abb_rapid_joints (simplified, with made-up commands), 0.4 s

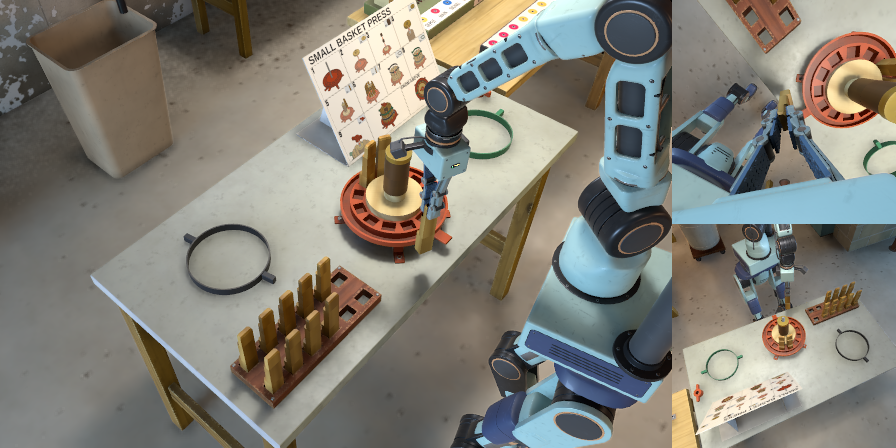R joints -43 10 -50 135 13 39 -73, 352 -20 227, 1 1 -100, 84 -55 0, 11. Torso joints 409. Base. Camera 77 817 1176, 33 -56 -76, -87 -50 -1
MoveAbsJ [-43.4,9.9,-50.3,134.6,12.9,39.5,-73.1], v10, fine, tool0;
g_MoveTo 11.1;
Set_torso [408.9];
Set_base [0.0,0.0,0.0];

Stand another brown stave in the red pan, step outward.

MoveAbsJ [-31.7,11.9,-58.6,131.2,14.7,43.5,-79.4], v300, fine, tool0;
g_MoveTo 0.3;
